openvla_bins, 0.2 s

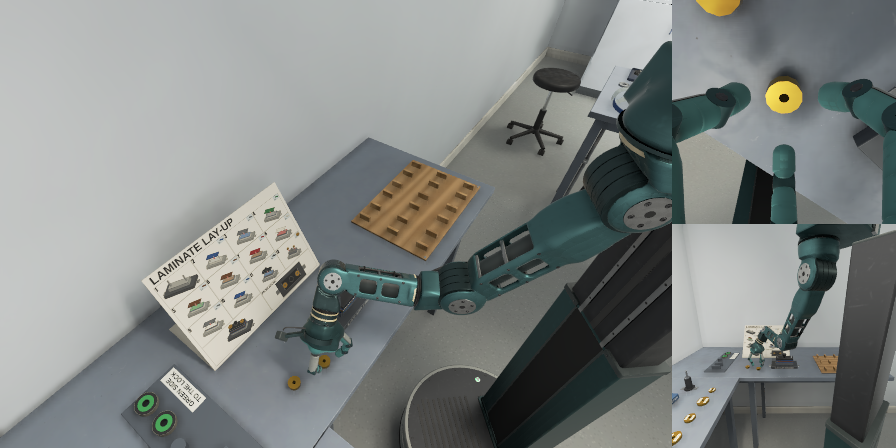R -30 321 928, 1 69 72, 37 -67 64, 55, tips 0 -35 153, 31 18 153, -31 18 153. Base. Camera 934, -1 -69 -72

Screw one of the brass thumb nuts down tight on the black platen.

128 129 129 128 128 128 94 128 128 128 128 128 128 128 128 128 128 128 128
